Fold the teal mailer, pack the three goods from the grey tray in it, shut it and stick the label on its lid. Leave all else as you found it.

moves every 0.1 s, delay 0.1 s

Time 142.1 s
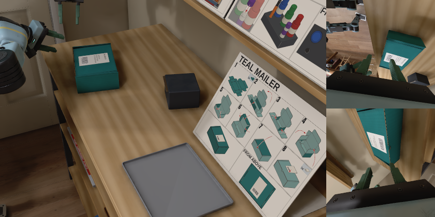C535 R403667595564552557444582488050e391635490 L408662623495590456598513515050e345630686

done
